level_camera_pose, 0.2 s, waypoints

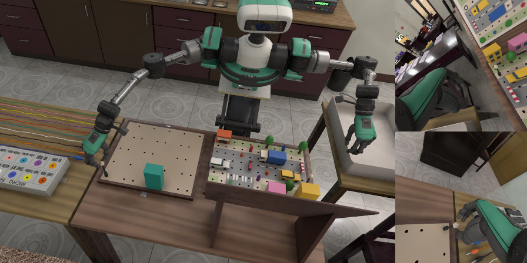R -340 858 621, 2 100 4, -65 4 -76, 27, tips 15 26 124, 24 68 125, 6 68 125, -10 40 66, -21 39 59. L 643 766 659, 0 100 0, 1 0 100, 25, tips 15 -27 124, 24 -67 125, 7 -67 125, -10 -40 66, -22 -39 60. Base. Camera 1790, 4 73 68, 100 -5 0
R415714405502600504435504424027t500500500i500500500m500500500r500500500l500500500 L661692415500600500501500600025t500500500i500500500m500500500r500500500l500500500 B500500500

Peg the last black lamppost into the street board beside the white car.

R415723405502600503435504424027l501499500 L661692415500600500501500600026
